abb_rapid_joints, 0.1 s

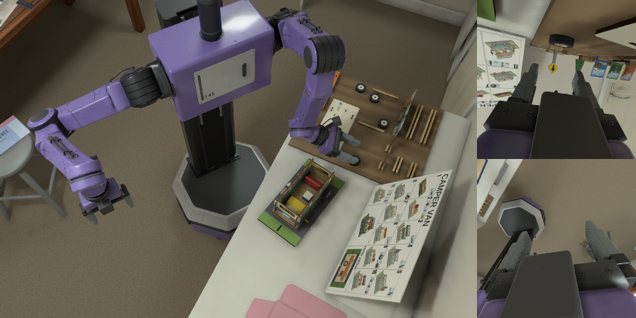R joints 135 108 67 124 -26 -152 82, 330 -460 230, 0 0 -100, 0 -100 0, 94. L joints 125 -9 11 131 -94 -85 28, 431 318 71, 59 69 -42, -76 65 0, 60. Torso joints 740. Base. Camera 900 -333 1298, -45 21 -87, 46 89 -3
T_ROB_R: MoveAbsJ [134.9,108.5,67.5,124.2,-25.9,-151.9,82.0], vmax, fine, tool0;
T_ROB_R: g_MoveTo 94.0;
T_ROB_L: MoveAbsJ [124.9,-9.1,10.9,130.8,-93.7,-84.7,28.4], vmax, fine, tool0;
T_ROB_L: g_MoveTo 59.9;
Set_torso [739.8];
Set_base [0.0,0.0,0.0];

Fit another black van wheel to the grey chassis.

T_ROB_L: MoveAbsJ [120.3,-9.8,9.1,127.4,-95.1,-84.5,30.0], vmax, fine, tool0;
